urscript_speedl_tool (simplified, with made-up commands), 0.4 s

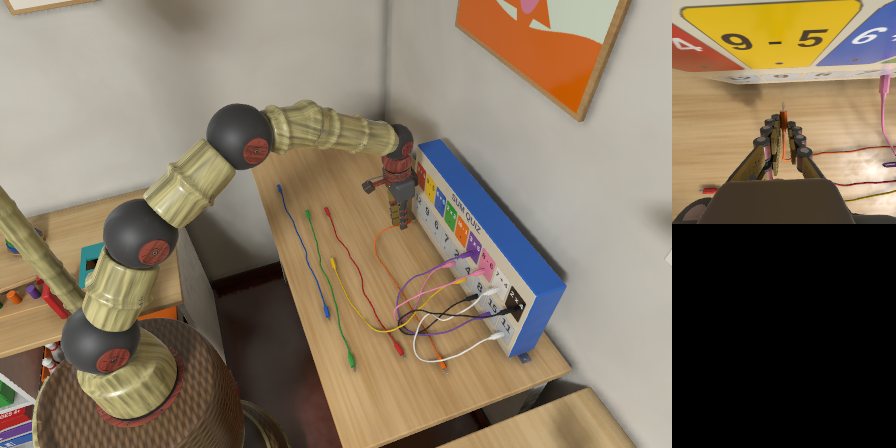R 130 913 869, 10 99 3, 32 0 -95, 11. Camera 989, -4 72 69, 100 6 0

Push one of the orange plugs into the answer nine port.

speedl(in_tool([0.052, -0.003, 0.035, 0.00, 0.00, -0.01]), a=5)
rq_move(255)
